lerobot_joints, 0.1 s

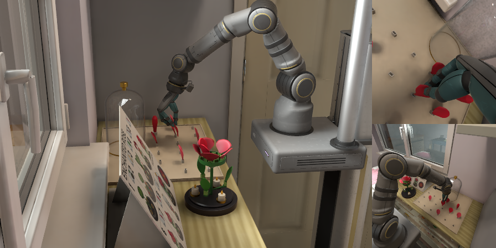R joints -15 25 -35 111 34 36 -43, 462 -88 97, -34 -1 -94, 94 3 -34, 0, tips 12 32 104, 18 41 105, 3 44 105. Torso joints 586. Base. Camera 626 1455 711, -13 -92 -37, -99 13 1
{"j1.pos": -15.3, "j2.pos": 24.8, "j3.pos": -35.5, "j4.pos": 110.6, "j5.pos": 33.8, "j6.pos": 36.4, "j7.pos": -42.7, "grip.pos": 0, "thumb_x.pos": 12.0, "thumb_y.pos": 32.0, "thumb_z.pos": 104.2, "index_x.pos": 17.7, "index_y.pos": 41.0, "index_z.pos": 105.0, "middle_x.pos": 3.3, "middle_y.pos": 44.2, "middle_z.pos": 105.1, "t1.pos": 586.1, "forward.pos": 0.0, "left.pos": 0.0, "turn_left.pos": 0.0}

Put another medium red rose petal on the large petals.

{"j1.pos": -20.2, "j2.pos": 19.5, "j3.pos": -33.8, "j4.pos": 112.0, "j5.pos": 29.4, "j6.pos": 38.4, "j7.pos": -44.0, "grip.pos": 0, "thumb_x.pos": 13.8, "thumb_y.pos": 44.7, "thumb_z.pos": 100.6, "index_x.pos": 17.3, "index_y.pos": 37.3, "index_z.pos": 103.1, "middle_x.pos": 3.5, "middle_y.pos": 41.9, "middle_z.pos": 104.3, "t1.pos": 586.1, "forward.pos": -0.1, "left.pos": -0.1, "turn_left.pos": 0.0}
